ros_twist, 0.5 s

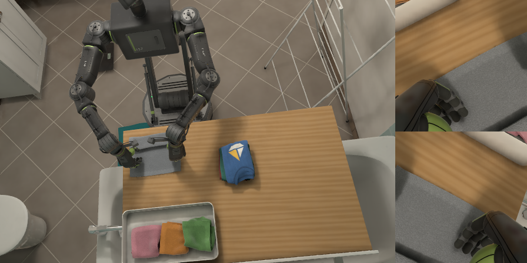R 601 -98 898, -51 21 -83, 85 3 -52, 26, tips 15 26 124, 21 67 125, 4 68 125, -12 68 122, -28 70 109. L 592 60 899, -51 -24 -83, -85 -2 53, 27, tips 15 -26 124, 21 -68 125, 4 -68 125, -12 -68 121, -28 -69 109. Base. Camera 1077 297 2248, -38 -7 -92, 8 99 -11

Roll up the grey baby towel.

right_twist: {linear: {x: 0.014, y: 0.000, z: 0.012}, angular: {x: 0.00, y: -0.11, z: 0.00}}
right_gripper: {position: 0.026}
right_thumb: {thumb_x: 0.000, thumb_y: 0.000, thumb_z: 0.000}
right_index: {index_x: 0.000, index_y: 0.000, index_z: 0.000}
right_middle: {middle_x: 0.000, middle_y: 0.000, middle_z: 0.000}
right_ring: {ring_x: 0.000, ring_y: 0.000, ring_z: 0.000}
right_little: {little_x: 0.000, little_y: 0.000, little_z: 0.000}
left_twist: {linear: {x: 0.013, y: -0.001, z: 0.011}, angular: {x: 0.00, y: -0.12, z: 0.00}}
left_gripper: {position: 0.026}
left_thumb: {thumb_x: 0.000, thumb_y: 0.000, thumb_z: 0.000}
left_index: {index_x: 0.000, index_y: 0.000, index_z: 0.000}
left_middle: {middle_x: 0.000, middle_y: 0.000, middle_z: 0.000}
left_ring: {ring_x: 0.000, ring_y: 0.000, ring_z: 0.000}
left_little: {little_x: 0.000, little_y: 0.000, little_z: 0.000}
cmd_vel: {linear: {x: 0.000, y: 0.000}, angular: {z: 0.000}}
